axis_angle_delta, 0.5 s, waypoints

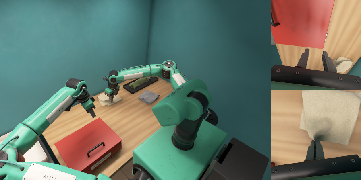R 694 -136 50, 8 12 -99, 21 -97 -10, 2. L 535 107 202, -1 -23 -97, 100 -5 0, 36. Base. Camera -63 374 841, 56 -56 -61, -69 -72 3

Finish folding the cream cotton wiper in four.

right position: 1.2 -4.1 3.5; rotation: 0.37 -0.18 0.91 30.5; gripper: 0.3
left position: 15.3 -10.6 -6.3; rotation: -0.85 0.05 -0.52 9.6
base: 0.0 0.0 0.0
